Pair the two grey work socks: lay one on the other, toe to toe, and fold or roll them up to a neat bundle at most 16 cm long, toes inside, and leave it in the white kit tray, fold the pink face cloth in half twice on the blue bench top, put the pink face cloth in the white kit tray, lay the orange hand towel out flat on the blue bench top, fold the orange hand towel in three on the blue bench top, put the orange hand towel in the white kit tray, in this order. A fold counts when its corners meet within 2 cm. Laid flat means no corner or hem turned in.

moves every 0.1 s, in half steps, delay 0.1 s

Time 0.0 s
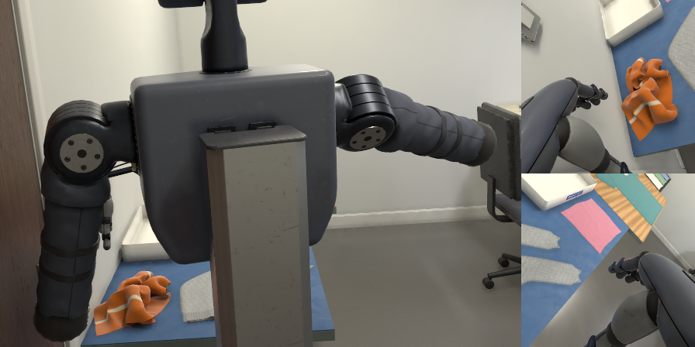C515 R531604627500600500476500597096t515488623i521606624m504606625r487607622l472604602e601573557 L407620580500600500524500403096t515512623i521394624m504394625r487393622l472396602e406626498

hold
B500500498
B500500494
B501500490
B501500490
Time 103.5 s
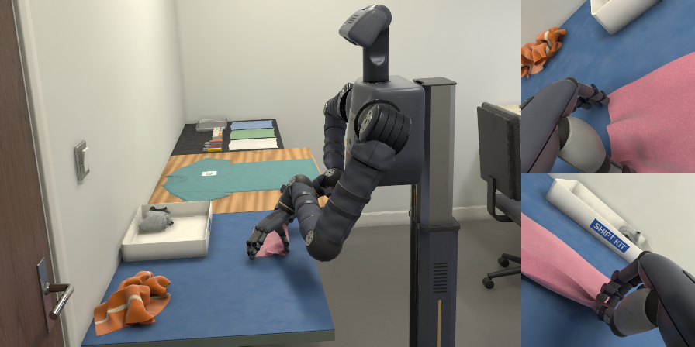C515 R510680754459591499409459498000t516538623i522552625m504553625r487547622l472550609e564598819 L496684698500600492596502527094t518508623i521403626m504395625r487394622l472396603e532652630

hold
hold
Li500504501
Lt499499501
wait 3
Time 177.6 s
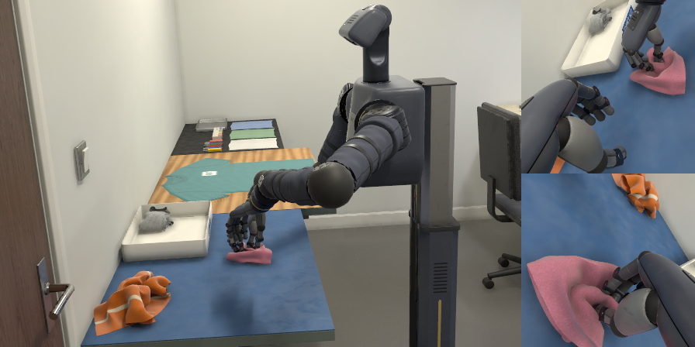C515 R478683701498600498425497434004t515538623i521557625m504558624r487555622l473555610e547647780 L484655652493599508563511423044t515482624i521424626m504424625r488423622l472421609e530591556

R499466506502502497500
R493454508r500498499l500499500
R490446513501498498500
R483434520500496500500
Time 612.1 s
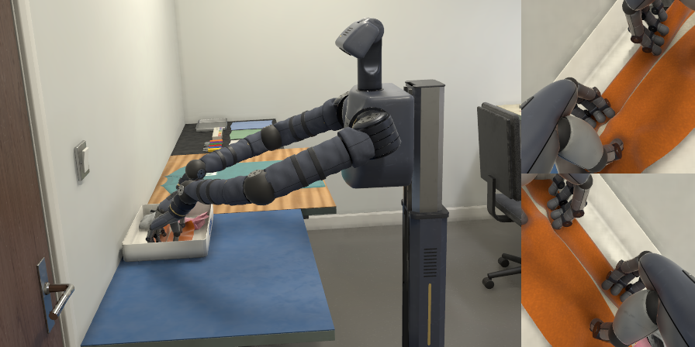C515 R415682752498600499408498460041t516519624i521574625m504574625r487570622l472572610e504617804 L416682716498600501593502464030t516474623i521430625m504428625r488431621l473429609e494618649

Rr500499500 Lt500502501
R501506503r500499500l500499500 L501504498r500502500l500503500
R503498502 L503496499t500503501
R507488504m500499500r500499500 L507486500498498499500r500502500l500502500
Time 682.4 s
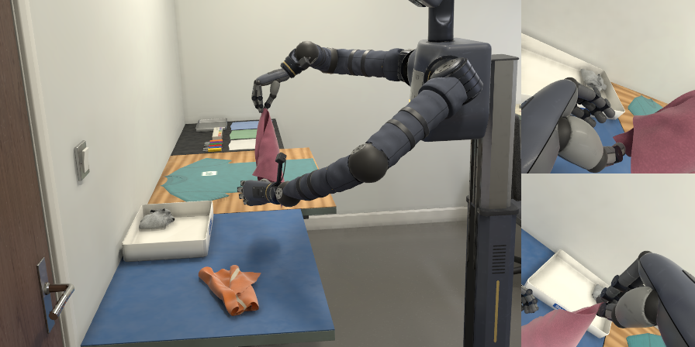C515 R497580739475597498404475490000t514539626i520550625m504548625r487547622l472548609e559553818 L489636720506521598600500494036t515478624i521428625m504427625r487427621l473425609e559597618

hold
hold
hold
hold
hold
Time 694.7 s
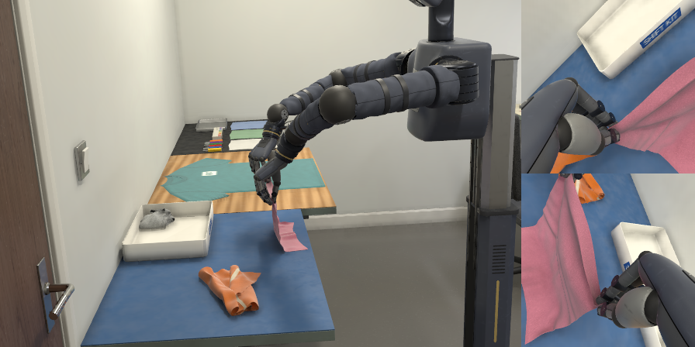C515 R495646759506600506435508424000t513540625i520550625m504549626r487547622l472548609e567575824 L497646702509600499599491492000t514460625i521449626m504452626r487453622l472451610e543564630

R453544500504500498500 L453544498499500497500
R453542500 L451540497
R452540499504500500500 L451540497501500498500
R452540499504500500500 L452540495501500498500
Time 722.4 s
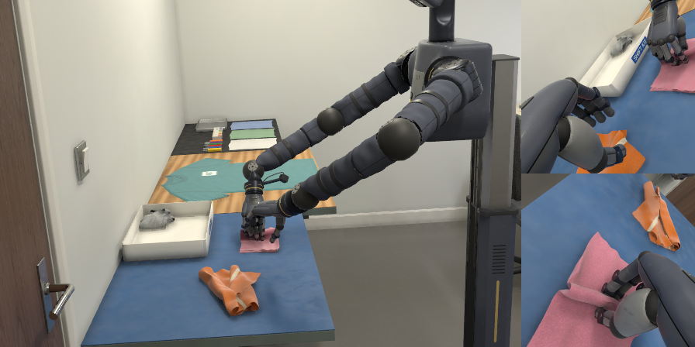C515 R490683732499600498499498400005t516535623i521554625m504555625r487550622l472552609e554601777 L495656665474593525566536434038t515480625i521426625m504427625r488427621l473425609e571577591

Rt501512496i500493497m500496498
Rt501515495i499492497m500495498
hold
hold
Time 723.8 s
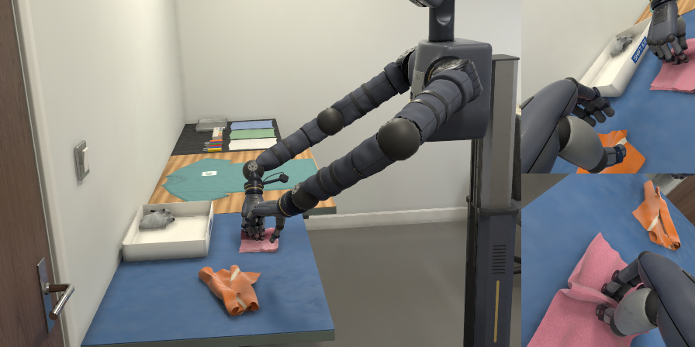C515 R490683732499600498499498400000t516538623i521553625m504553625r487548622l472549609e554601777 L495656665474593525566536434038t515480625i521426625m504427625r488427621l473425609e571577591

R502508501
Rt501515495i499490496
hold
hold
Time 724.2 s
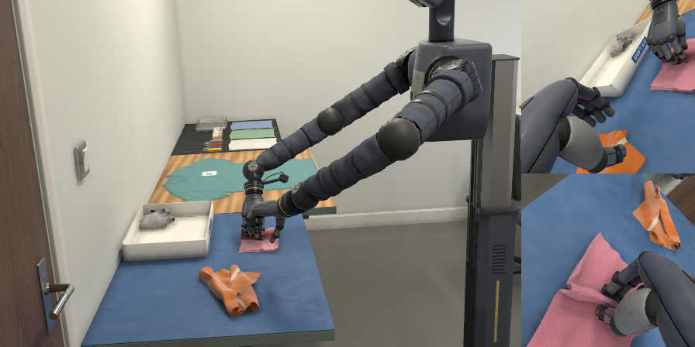C515 R490683732499600498499498400000t515538624i521552625m504552625r487547622l472549609e554601777 L495656665474593525566536434038t515480625i521426625m504427625r488427621l473425609e572577591

R502488504 L499502502
R502468504501500498500m500494498 L500502504
R501452505 L504502509
R505446507498504499500 L509500512502502501500
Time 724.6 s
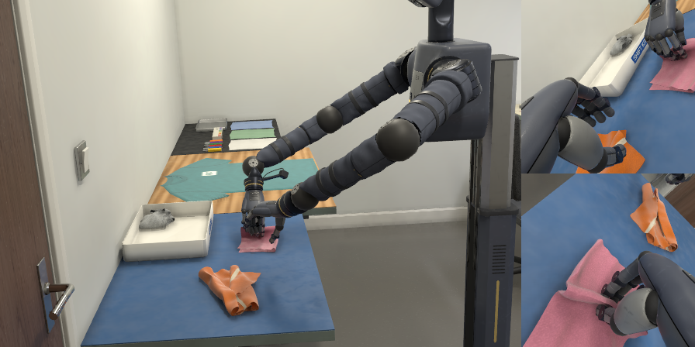C515 R490677733500600499499499400000t515538624i520552625m504552626r487547622l472549609e554599784 L495656666475593525567536434038t515480625i521426625m504427625r488427621l473425609e572578591

R513442514501512498500t501516494 L517496522504506505500
R518438520501518498500 L525494533508510507500
R524436526500526500500e522462589 L532494544509512508500
R527436530501530498500 L536492549511514509500
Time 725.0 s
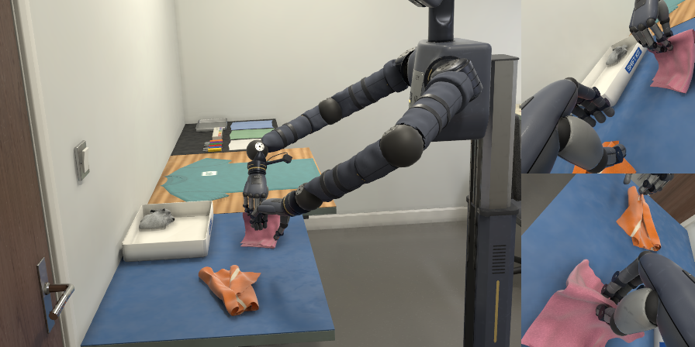C515 R494664737500600500485500401000t515538624i520552625m504552626r487547622l472549609e558592802 L500655673473591532560542432038t515480625i521426625m504427625r488427621l473425609e575583591

R528446531501534498500 L536492549511514509500
R528458531500536500500 L532494544511514509500
R527470530500536500500 L523498539508510507500
R523484528499536497500 L518498536507508504500
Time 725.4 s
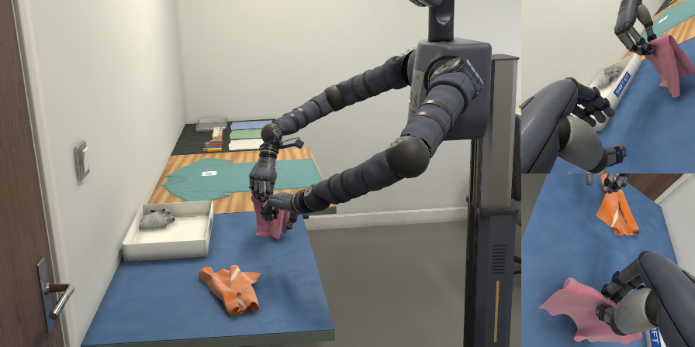C515 R500654744500600500460500409000t515538624i520552625m504552626r487547622l472549609e565585817 L506654683470586541551550430038t515480625i521426625m504427625r488427621l473425609e577589592

R522492527499538497500 L516498532507508504500
R521496528500538500500 L514500527505506503500
R521498528500536500500 L513500526505506503500
R522500527501536498500 L513500526505506503500
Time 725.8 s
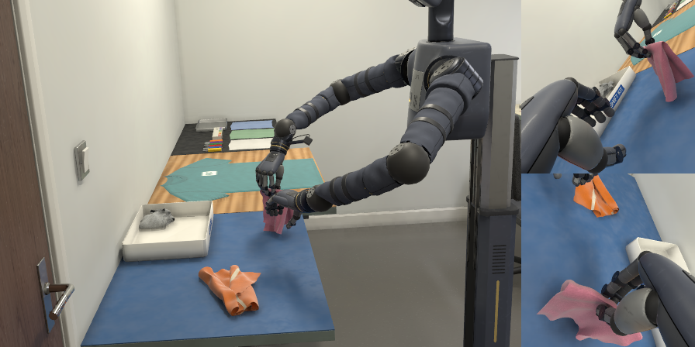C515 R504653750500600500436500423000t515538624i520552625m504552626r487547622l472549609e571582825 L510654690471584546546555430038t515480625i521426625m504427625r488427621l473425609e578593594

R520500526500538500500 L510500527503504502500
R520498526500538500500 L510498527503504502500
R520498526500538500500 L513498526505506503500
R520498526500538500500 L513500526505506503500
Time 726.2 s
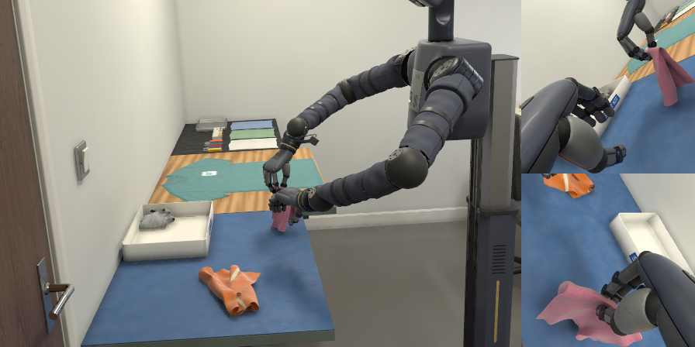C515 R509653756500600500417500445000t515538624i520552625m504552626r487547622l472549609e578584830 L512653696471582550542558430038t515480625i521426625m504427625r488427621l473425609e578596596

R519498527500536500500 L513500526503506502500
R520500526500536500500 L512500528503506502500
R522500527501538498500e519502511 L512498528505506503500
R522498527501538498500 L513500526505506503500
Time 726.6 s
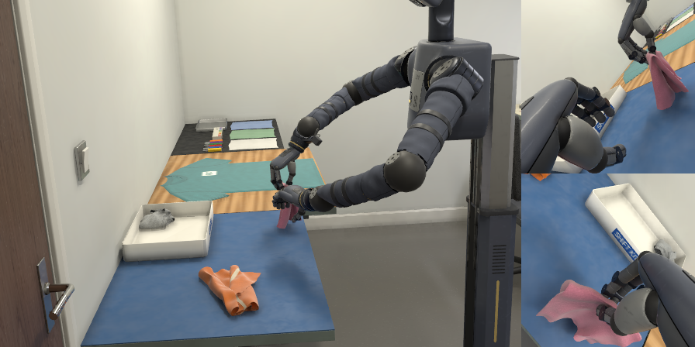C515 R513652762500600500404500470000t515538624i520552625m504552626r487547622l472549609e583585832 L515653702472580554538561430038t515480625i521426625m504427625r488427621l473425609e577599599

R521498528500536500500 L513498526503504502500
R520500526500534500500 L513498526503504502500
R517498522500528500500 L510500522503504502500
R513500517501522498500 L506500517503504502500
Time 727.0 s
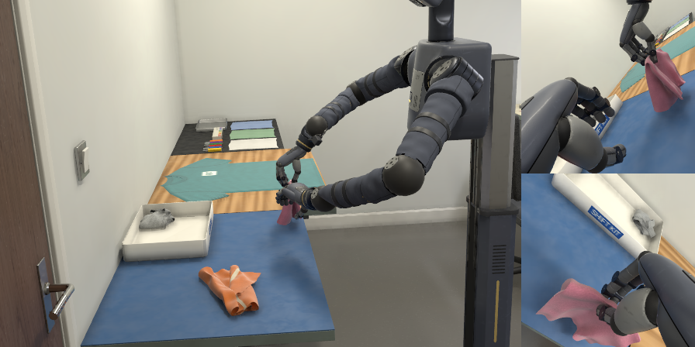C515 R518652767500600500400500495000t515538624i520552625m504552626r487547622l472549609e587586834 L517653708472578557534563430038t515480625i521426625m504427625r488427621l473425609e577601601

R507500509503512499500 L504500509
R502500501
R501500498500500500500
L500498500
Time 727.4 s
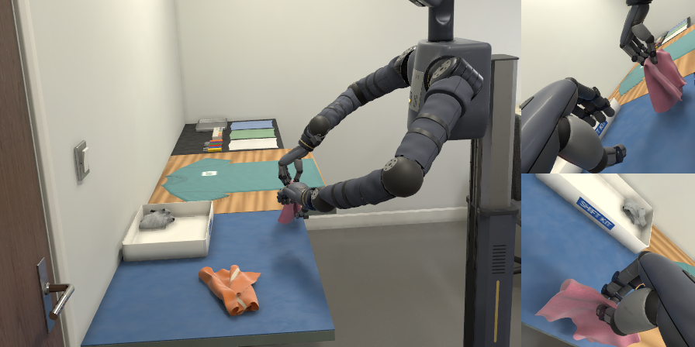C515 R518652768500600500400500501000t515538624i520552625m504552626r487547622l472549609e588587834 L518653709473577558533564431038t515480625i521426625m504427625r488427621l473425609e576602602

R500500500
hold
hold
hold
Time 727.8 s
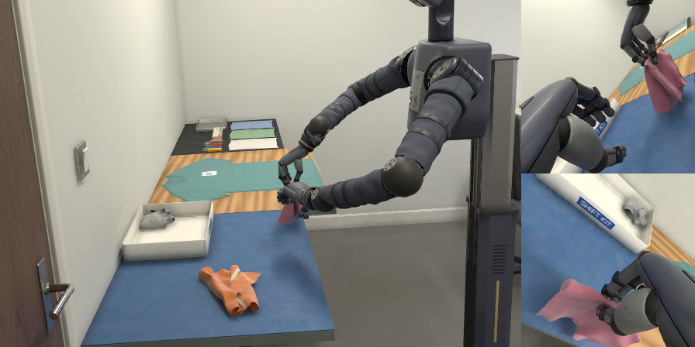C515 R518652768500600500400500501000t515538624i520552625m504552626r487547622l472549609e588587834 L518653709473577558533564431038t515480625i521426625m504427625r488427621l473425609e576602602

hold
hold
hold
hold
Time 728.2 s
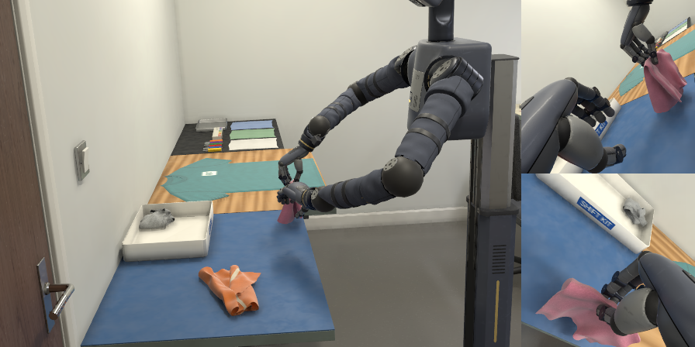C515 R518652768500600500400500501000t515538624i520552625m504552626r487547622l472549609e588587834 L518653709473577558533564431038t515480625i521426625m504427625r488427621l473425609e576602602

hold
hold
hold
hold
hold
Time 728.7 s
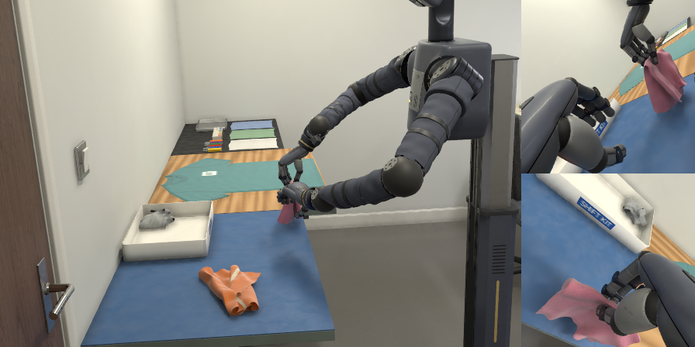C515 R518652768500600500400500501000t515538624i520552625m504552626r487547622l472549609e588587834 L518653709473577558533564431038t515480625i521426625m504427625r488427621l473425609e576602602

R485518498500500496500 L496500502
R469536498499500490500 L491500504
R454546499498502487500 L485502505498500499500
R444550500499502486500 L480504507495498497500
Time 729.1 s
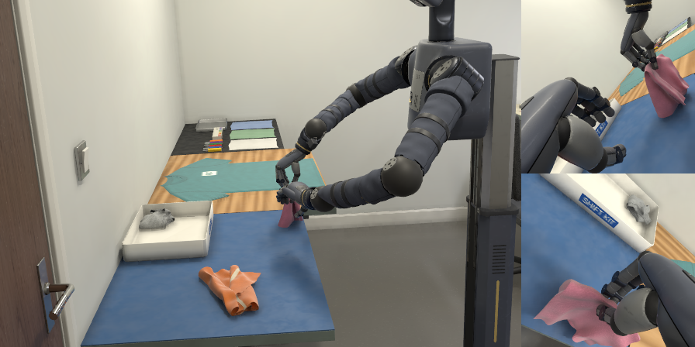C515 R514657768505600500400505501000t515538624i520552625m504552626r487547622l472549609e583590830 L516653709473577558533564431038t515480625i521426625m504427625r488427621l473425609e575602603

R440550500500500484500e452514460 L479504508492496498500
R440546500500500484500e449510456 L478502510490494497500
R442544501500500484500 L478502510491496495500
R440542500500500484500 L477502512493496496500
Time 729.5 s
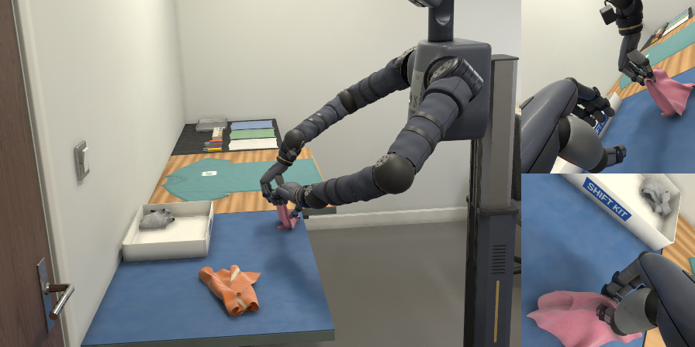C515 R501668768518598499402518501000t515538624i520552625m504552626r487547622l472549609e572593820 L512654711473581552537559428038t515480625i521426625m504427625r488427621l473425609e570600606

R437540500500500484500 L477502512491494495500
R437538500500500484500 L480502511491494495500
R442528501501500487500 L481500509492496498500
R446520501502500489500 L486502508495496497500
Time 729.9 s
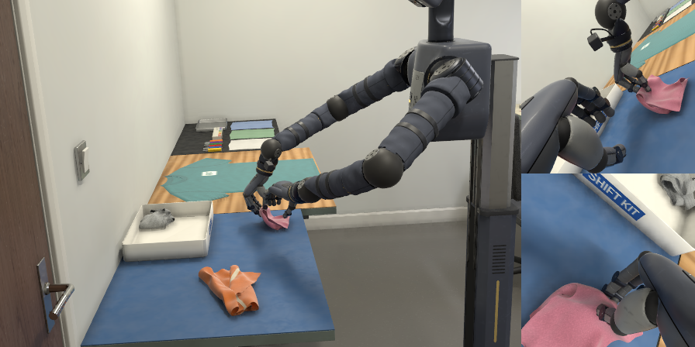C515 R488677768531595499405531501000t515538624i520552625m504552626r487547622l472549609e561596804 L507655714474585546542553426038t515480625i521426625m504427625r488427621l473425609e565597610

R449514500502500492500 L489502507497496498500
R456512500501502494500 L490502506497496498500
R474506501
R492502502500500500500
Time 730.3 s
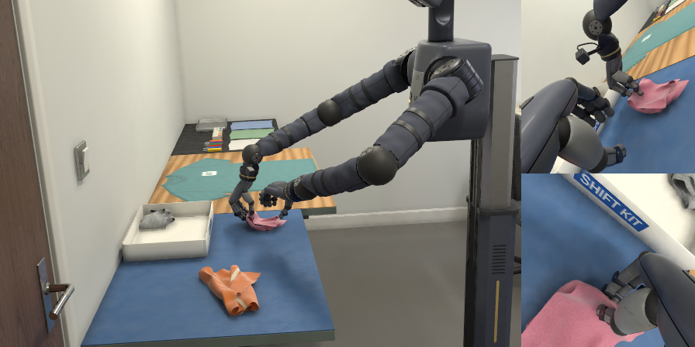C515 R478680767538593499407538501000t515538624i520552625m504552626r487547622l472549609e554596789 L504655715474587543545550426038t515480625i521426625m504427625r488427621l473425609e563597612

R501500503 L502500501
hold
hold
hold
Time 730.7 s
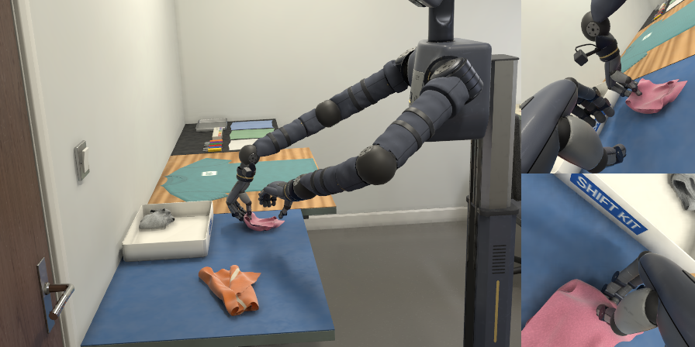C515 R478680768537593499407537501000t515538624i520552625m504552626r487547622l472549609e554596789 L504655715474587543545550426038t515480625i521426625m504427625r488427621l473425609e563597612

R502498497500500504500 L494502499501496494500t500496499i500501500r500503500l500503500
R503494495499500506500 L488502500501490487500t500490499i500504500m500501500
R504490493495500509500 L486502501502486480500t500496500i500501500m501500500l500502500
R505488491495502513500 L481504501502484476500t500492499i500504500m500502500
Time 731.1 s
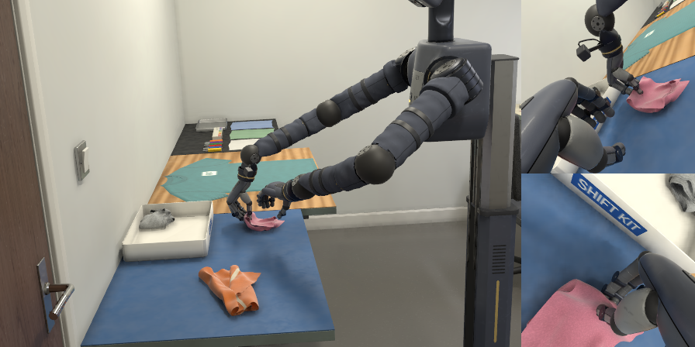C515 R478679767534594499406534501000t515538624i520552625m504552626r487547622l472549609e556596794 L502655715478588542552547429032t515475624i521429625m504427625r488429621l473427609e561596613

R506488490495502513500 L478504499505482473500t500503500i500501500m500502500
R505488487495500513500 L478504499504480470500
R505488487495500513500e514496531 L476506498503480471500
R507488488495500513500e513494529 L477504500505480473500
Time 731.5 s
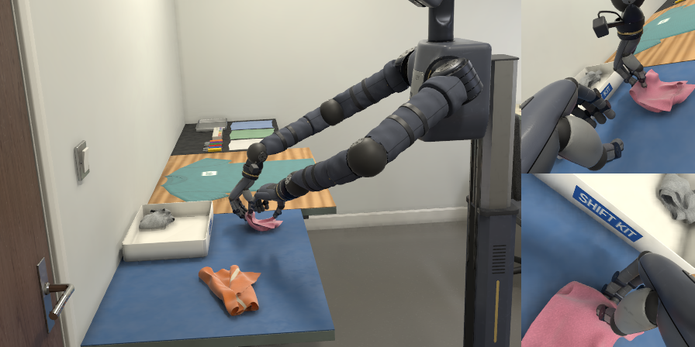C515 R479676764524597495403524500000t515538624i520552625m504552626r487547622l472549609e559596801 L498657715491590543570536439031t515475624i521430625m504429625r488429621l473427609e556591617

R505488487493500512500 L477506503508480475500
R506490482493500512500 L477508503510478476500
R507492481494500510500 L481510505511478477500
R507496481493500508500 L480508507514476480500
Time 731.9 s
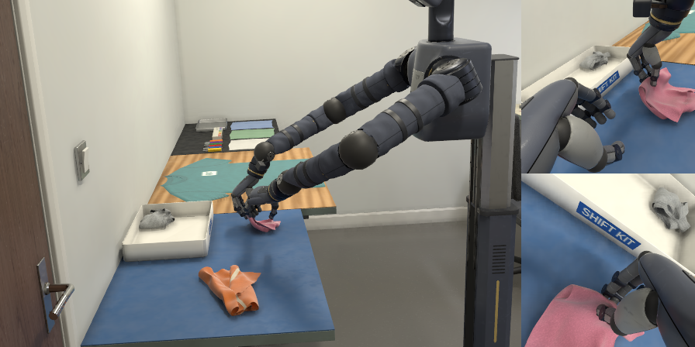C515 R480674761515598490401515499000t515538624i520552625m504552626r487547622l472549609e562596805 L493658715502588548585524453032t515476624i521430625m504429625r488429621l473427609e553589621

R504498481493500508500 L481510509516476481500
R505496480492500509500 L482512508516476481500
R505496480492500509500 L481510509516474481500
R505496480495500509500 L481510509516474481500e510532518
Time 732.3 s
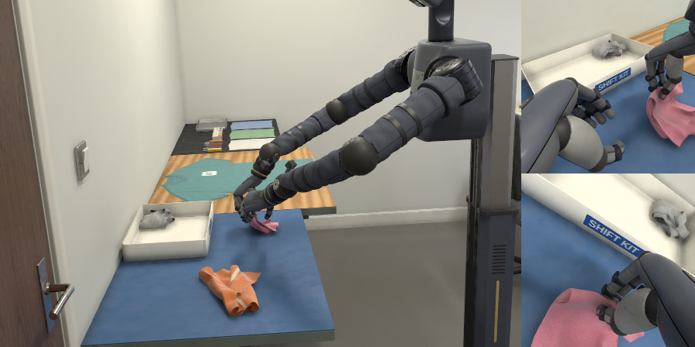C515 R481673756508598485400508499000t515538624i520552625m504552626r487547622l472549609e565598807 L489660718505581559595515472032t515476624i521430625m504429625r488429621l473427609e556597624

R505496480495500509500 L482510508515476483500
R504496481493498508500 L483508509515478483500
R504498486494498506500 L486508508511480485500
R503498490497500505500 L489506507508486491500
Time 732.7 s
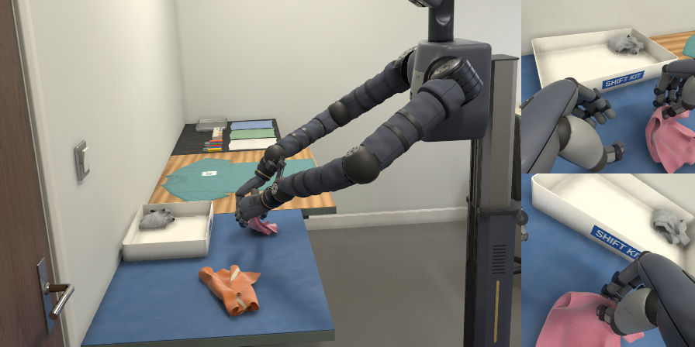C515 R481672752503598481400502498000t515538624i520552625m504552626r487547622l472549609e566600808 L485662720504573568600503491032t515476624i521430625m504429625r488429621l473427609e558602628

R501498494498500503500 L495504504505492496500
hold
L500500500500500500500
hold
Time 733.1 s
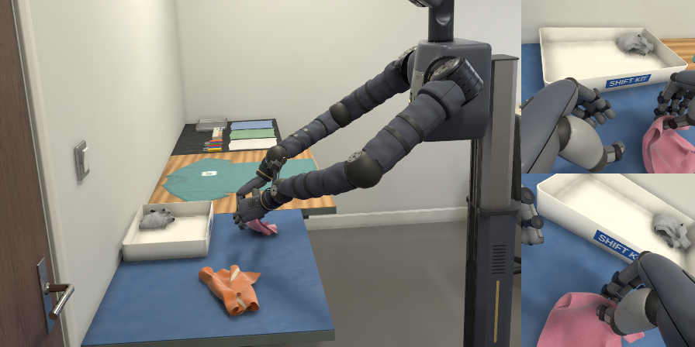C515 R481672751501598479400500498000t515538624i520552625m504552626r487547622l472549609e567601808 L484663721503571571600500496032t515476624i521430625m504429625r488429621l473427609e559604630

hold
L505500515504496500500t500503500i500497500m500498500r500497500l500498500
L511500529509490501500
L515502541512484500500l500498500
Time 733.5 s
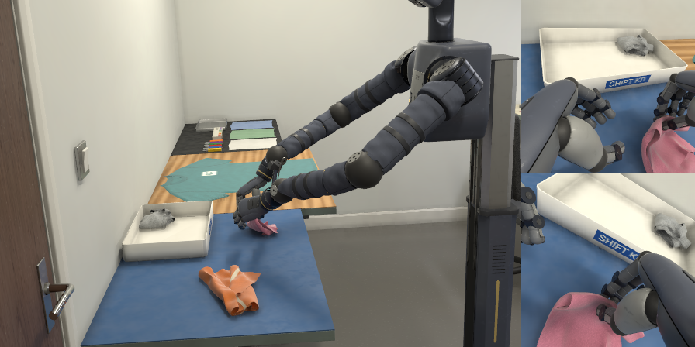C515 R481672751501598479400500498000t515538624i520552625m504552626r487547622l472549609e567601808 L485663723501569572600501498034t515478624i521429625m504428625r488428621l473426609e561609632

L516502544513482501500
L513506540512486500500
L507510532507490500500
L503514527504494500500
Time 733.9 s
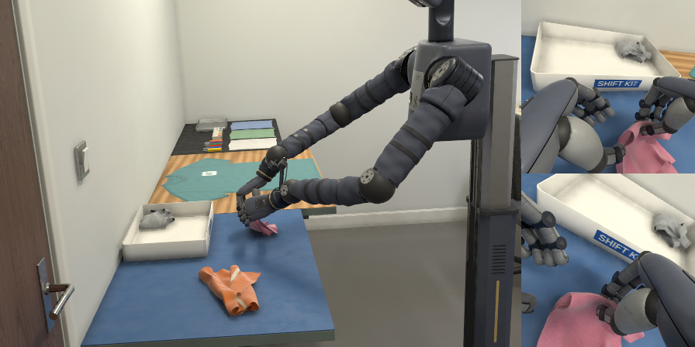C515 R482672751501598479400500498000t515538624i520552625m504552626r487547622l472549609e567601808 L487663732493563578600500509037t515479624i521427625m504427625r488427621l473425609e570619641

L500516523
L499514522
L497514521
L499516522
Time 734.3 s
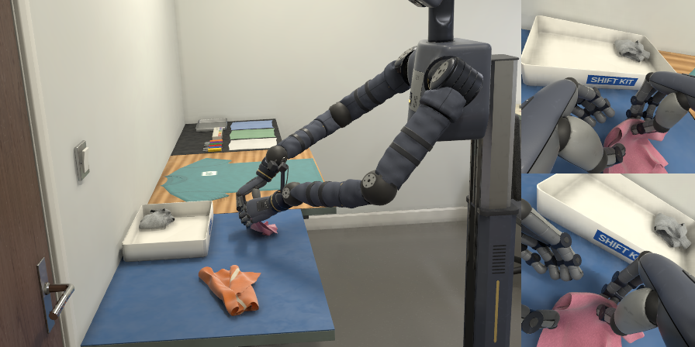C515 R481672751501598479400500498000t515538624i520552625m504552626r487547622l472549609e567601808 L487667738492562578599500511037t515479624i521427625m504427625r488427621l473425609e571621647

L499516518
L500510512
hold
R501500498
